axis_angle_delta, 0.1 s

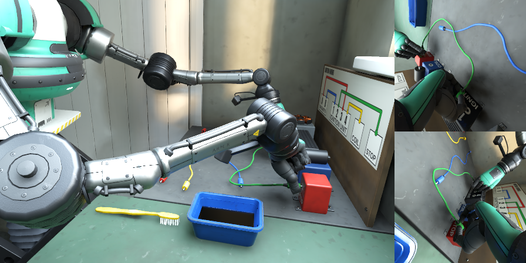R 613 -157 40, 49 -11 -86, 19 98 -2, 2, tips 19 35 106, 20 58 108, 6 45 63, -10 43 56, -22 42 51. L 682 79 38, 61 17 -77, 31 85 43, 2, tips 19 -34 106, 18 -57 108, 7 -45 63, -10 -43 55, -22 -42 51. Base. Camera 362 -630 329, 7 95 -32, 100 -7 1

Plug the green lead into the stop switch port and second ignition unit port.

right position: 0.3 -0.1 -0.1; rotation: -0.30 0.46 -0.83 0.2; gripper: 0.0; thumb: 0.0 0.4 -0.2; index: 0.0 -0.5 -0.3; middle: 0.0 0.0 0.0; ring: 0.0 0.0 0.0; little: 0.1 -0.1 0.1
left position: 0.2 0.0 0.0; rotation: 0.01 -0.04 1.00 0.2; gripper: 0.0; thumb: 0.0 -0.5 -0.2; index: 0.1 0.5 -0.2; middle: 0.0 0.0 -0.1; ring: 0.0 0.0 0.0; little: 0.0 0.0 0.0
base: 0.0 0.0 0.0
